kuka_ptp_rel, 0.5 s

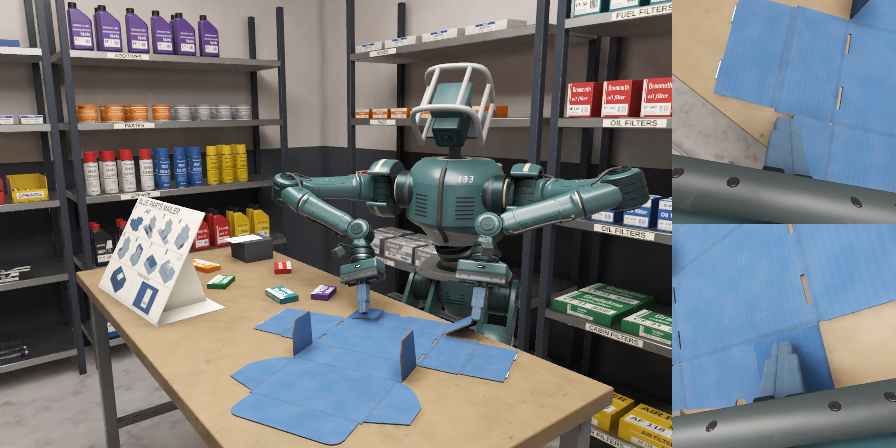R joints 95 44 -113 125 -133 54 103, 452 -92 823, 51 29 -81, 0 -94 -33, 0. L joints 108 50 -119 128 -121 68 88, 450 190 856, 50 2 -86, 2 -100 -1, 0. Torso joints 297. Base. Camera 1593 477 1303, -85 -48 -20, -49 87 -1

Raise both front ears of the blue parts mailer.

R: PTP_REL {A1 0.00, A2 -0.08, A3 0.02, A4 0.03, A5 -0.03, A6 0.10, A7 0.08}
R: GRIP(0.3)
L: PTP_REL {A1 -0.88, A2 -3.26, A3 5.20, A4 -0.56, A5 3.09, A6 -1.89, A7 4.29}
